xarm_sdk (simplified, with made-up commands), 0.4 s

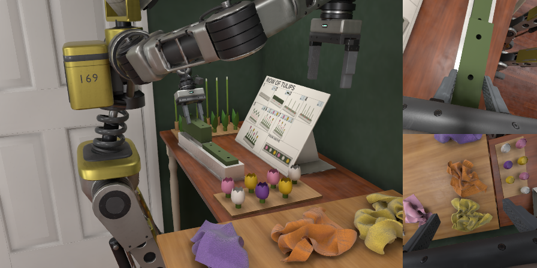R 418 -400 392, -8 0 -100, 0 100 0, 110. L 313 302 129, 5 -47 -88, -99 -11 0, 44. Base. Camera -81 -1122 546, 27 91 -31, 96 -29 -4
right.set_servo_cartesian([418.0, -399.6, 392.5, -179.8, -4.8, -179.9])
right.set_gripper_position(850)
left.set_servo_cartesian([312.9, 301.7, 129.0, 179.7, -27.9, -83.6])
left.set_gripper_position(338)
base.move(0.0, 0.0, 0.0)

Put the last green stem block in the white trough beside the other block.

right.set_servo_cartesian([417.6, -399.6, 392.6, -179.8, -4.8, -179.9])
left.set_servo_cartesian([311.8, 302.7, 120.8, 179.7, -28.0, -83.6])
left.set_gripper_position(263)
base.move(-0.2, 0.0, 0.0)
